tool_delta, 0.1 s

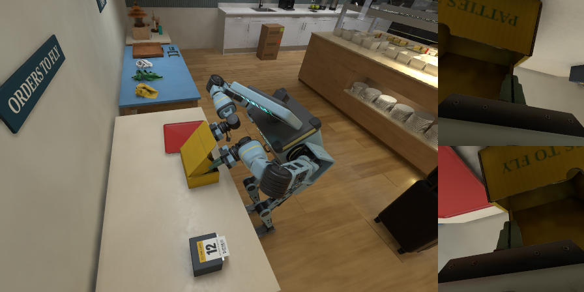R -60 762 873, -85 47 -25, 26 -3 -96, 2. L -1 764 674, -84 47 -28, 32 2 -95, 2. Base. Camera 893, 3 68 73, 100 -5 0

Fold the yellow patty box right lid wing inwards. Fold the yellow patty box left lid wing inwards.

R501501501500501499498 L499498500501500500522 B500500500
